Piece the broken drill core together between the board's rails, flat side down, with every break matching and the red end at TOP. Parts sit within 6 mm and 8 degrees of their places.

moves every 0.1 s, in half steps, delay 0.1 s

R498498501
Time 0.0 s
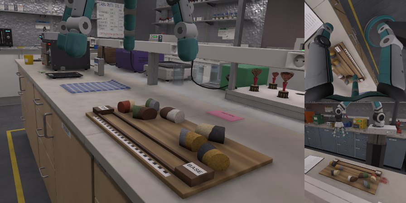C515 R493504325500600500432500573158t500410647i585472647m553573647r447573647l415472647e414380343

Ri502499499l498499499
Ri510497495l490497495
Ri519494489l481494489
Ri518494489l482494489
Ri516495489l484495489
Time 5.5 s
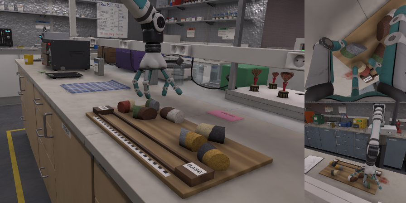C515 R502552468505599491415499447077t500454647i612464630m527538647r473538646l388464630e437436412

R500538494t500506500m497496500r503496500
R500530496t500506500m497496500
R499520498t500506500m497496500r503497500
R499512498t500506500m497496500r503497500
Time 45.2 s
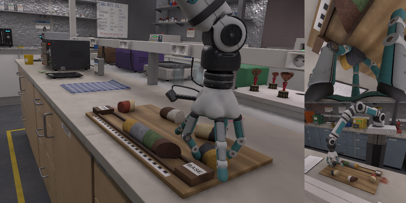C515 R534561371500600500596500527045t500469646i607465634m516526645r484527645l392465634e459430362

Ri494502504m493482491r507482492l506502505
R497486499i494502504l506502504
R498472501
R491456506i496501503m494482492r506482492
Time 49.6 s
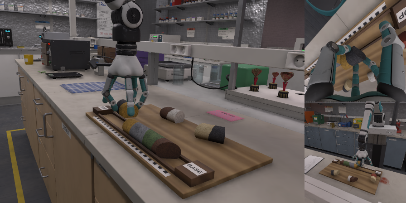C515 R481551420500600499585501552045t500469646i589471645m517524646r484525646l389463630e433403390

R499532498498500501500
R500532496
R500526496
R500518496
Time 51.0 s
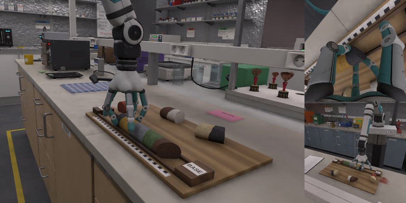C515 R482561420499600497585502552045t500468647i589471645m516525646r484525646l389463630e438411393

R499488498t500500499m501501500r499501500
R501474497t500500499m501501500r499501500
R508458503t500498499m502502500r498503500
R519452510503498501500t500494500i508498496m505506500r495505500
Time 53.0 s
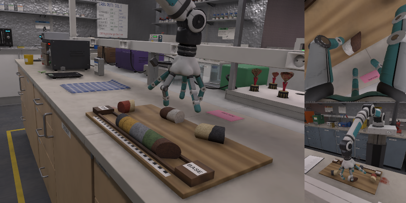C515 R524550442494599508578500562095t500444646i613464629m532545646r468545646l387463629e450436394

hold
hold
R497508497t500503500m498497500r502497500
R497520497t500505500m497496500r503496500
R497532497
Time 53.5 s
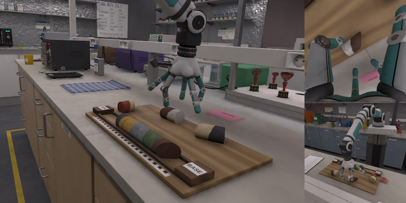C515 R524551442494599508578500562093t500445646i613464629m532544646r468544646l387463629e450437394

R497536497t500505500m497496500r503496500
R497534499t500505500m497496500r502496500
R499528498t500505500r502496500
R499520498t500505500m498497500r502496500
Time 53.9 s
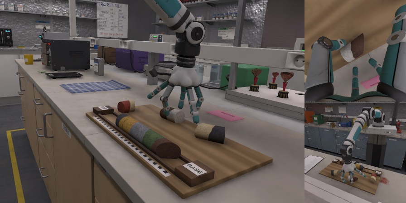C515 R523559442493599508578500562081t500452646i613464629m528539646r471539646l387463629e451442395

R497512497t500505500m498497500r503496500
R497504499t500505500m498497500
Rt500505500m498497500r503497500
R499498498t500500501m498497500r503497500
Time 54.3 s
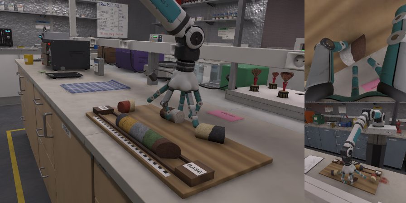C515 R523561442494599508578500562072t500457647i613464629m526536646r474535646l387463629e452444395

Rt500499500m498497500r503497500
Rm498497501r502496501
Rm498497500r502496500
Rm498497500r502496500
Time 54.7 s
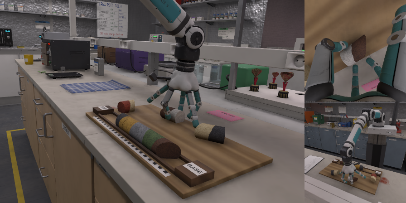C515 R523561442494599508578500562066t500457647i613464629m524533646r477532647l387463629e452444395

Rm497496500r503496500
Rr503496500
Rm497497500r503496500
Rm497496500r503496500
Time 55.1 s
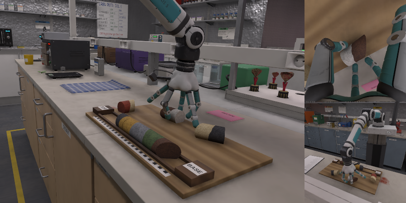C515 R523561442494599508578500562060t500457647i613464629m521529647r480527647l387463629e452444395

Rm497496500r503496500
Rm497496500r503496500
Rm497496500r503496500
Rm497496500r503496500
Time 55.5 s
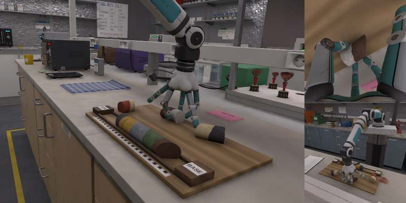C515 R523561442494599508578500562052t500457647i613464629m518525647r483523647l387463629e452444395

Rm497496500r503496500
Rm497496500r503496500
Rm497496500r503496500
Rm497496500r501500500
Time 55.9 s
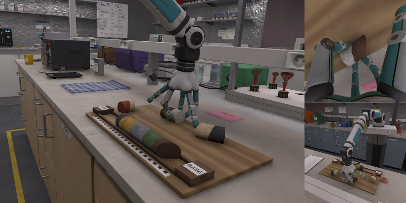C515 R523561442494599508578500562046t500457647i613464629m515521647r486519647l387463629e452444395

Rm497496500r500500499
Rm497496500
Rt500504499m498497498r503496498
Rt500514496i496501503m494491494r507489495l502501502
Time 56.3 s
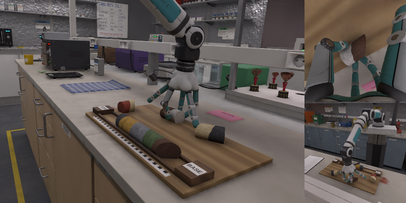C515 R523561442494599508578500562043t500456647i613464629m512517647r486519646l387463629e452444395

Rt500523492i494502505m490486490r512484490l505502505
R499496498t500524491i494502505m489484489r511484490l507502506
R499486498t500524491i494502505m491484490r510483490l507502506
R499472496500502500500i494502505m493483490r508483490l506502505
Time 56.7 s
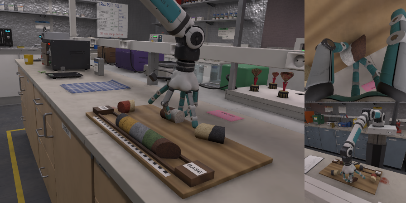C515 R523561442494599508578500562035t500459646i607465634m508516645r492516645l392465634e452444395

R497454488t500524490i494502505m494484491r506483491l506502505
R495446472i494502504m495484491l505502504
R495452446i493502504
R496468420500502500500i494502504m495483491
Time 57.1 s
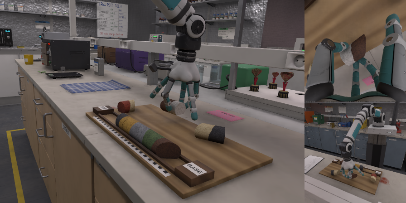C515 R523552438494599509579500562035t500459646i600468639m508516645r492516645l399467639e451436393

R494482399498504501500i493502504m496483491r505482490l501500501
R492492389498504501500
R492496385500504500500
R492498385500504500500i497501501m496483491r504482490
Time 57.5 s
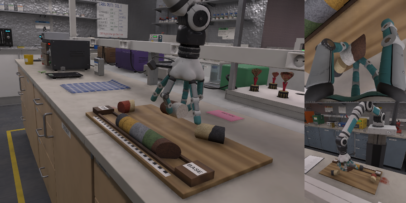C515 R522550416494599508580500559035t500459646i593470644m509515645r492516645l400468640e451425383

R492498385
R490498385499504503500i497501501m497483491r504481490
R490496385
R491496387500504500500
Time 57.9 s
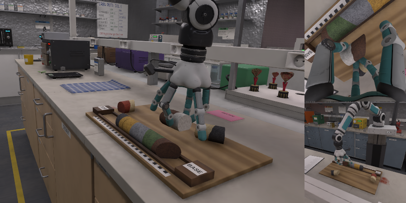C515 R521550392494599509582500557035t500459646i590471645m509515645r492515645l400467640e452418371

R492496395m498483492r503481490
R493496408498504501500
R495496433
R496496458
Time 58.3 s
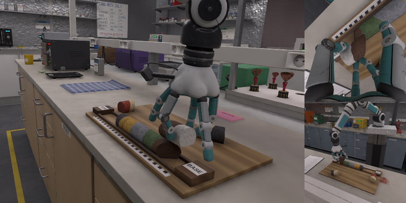C515 R520550370494599509584500555035t500459646i589471645m509515645r492515645l400467640e452415359

R496496480
Rm499483492r502481490
hold
hold
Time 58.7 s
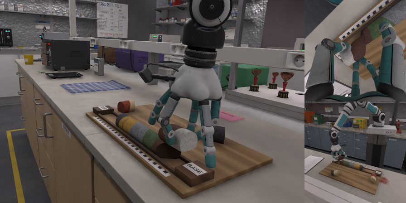C515 R520550366494599509584500555035t500459646i589471645m509515645r492515645l400467640e452414357

Rm500483492r501481490
hold
R496496501
Rm501483493r500481491
hold
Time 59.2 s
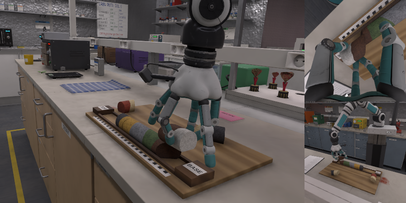C515 R520550366494599509584500555035t500459646i589471645m509515645r492515645l400467640e452414357

hold
Ri510496494r499481491
Ri512496493
Ri512496493
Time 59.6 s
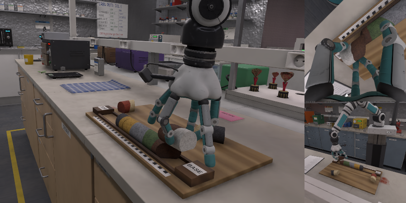C515 R520550366494599509584500555035t500458646i593470643m509515645r491515645l400467640e452414357

Ri511497493r500481491
Ri509497493
Ri507498494
Ri506498494
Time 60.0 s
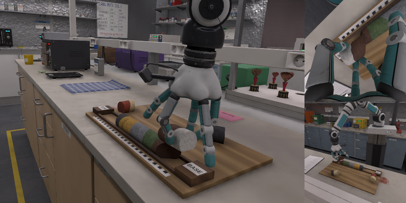C515 R520550366494599509584500555035t500458646i606466634m509514645r491515645l400467640e452414357

Ri505498496
hold
hold
R498504501504502500500
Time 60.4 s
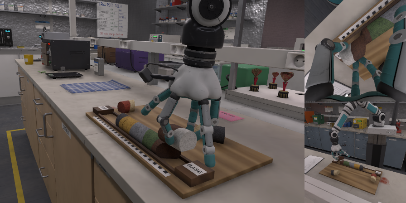C515 R520550366494599509584500555035t500458646i612464630m509514645r491515645l400467640e452414357

R496514501507502501500
R496520501505502502500
R495522504
R494520502
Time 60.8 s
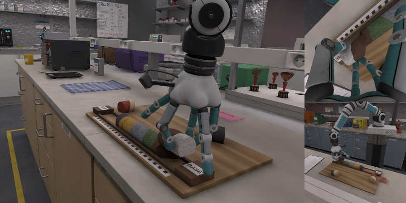C515 R519553367493599512584499554035t500458646i612463629m509514645r491515645l400467640e453417356

R496514501
R496512501
R496516501
R498516501
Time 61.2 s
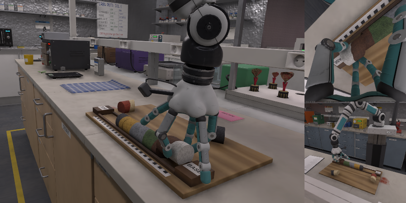C515 R519558367493599512584499554035t500458646i612463629m509514645r491515645l400467640e455420356

R498514501
R497510499
R497506499
hold
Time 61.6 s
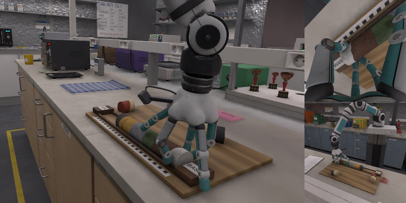C515 R519561367493599512584499554035t500458646i612463629m509514645r491515645l400467640e456422356

hold
Rt500519493i500500499m497490495r504488493
Rt500507498i500500499m500496498r500495498
Rt500499500i501500500m501500500r499500500
R496494500i501500500m501500500r499500500
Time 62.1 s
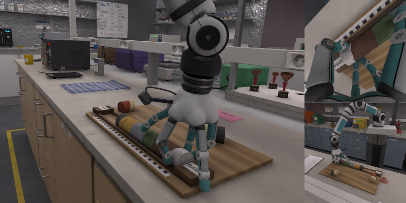C515 R519561367493599512584499554036t500458646i612464629m509515645r491516645l400467640e456423356

R496486500t500499500m501500500r499500500
R498474501m501500500r499500500
R503460507499498498500t500498500i502499498m502502500r498502500
R509452518497494499500t500494500m506507500r494507500l496499497
